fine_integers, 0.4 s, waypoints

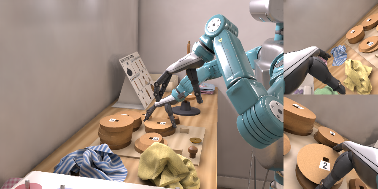R 535 -132 817, 9 17 -98, 96 -28 4, 96, tips 14 -24 118, 22 115 120, 4 111 123. L 409 319 1052, 0 0 -100, -100 0 0, 96, tips 15 12 123, 21 -106 124, 4 -106 125. Base. Camera 313 1260 1289, 21 -95 -24, -98 -22 2
53502,-13250,81657,-24385,-18358,-2646,9600,1428,-2392,11781,2159,11544,11999,413,11130,12299,40884,31948,105246,-22212,22212,-7,9600,1516,1198,12310,2121,-10566,12424,410,-10620,12530,0,0,0

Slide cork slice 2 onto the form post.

53496,-13229,81486,-24381,-18352,-2607,9600,1503,548,12663,2055,9654,12684,408,10674,12355,40921,31955,105219,-22215,22214,-1,9600,1514,1197,12310,2122,-10566,12424,410,-10620,12530,3,-3,1
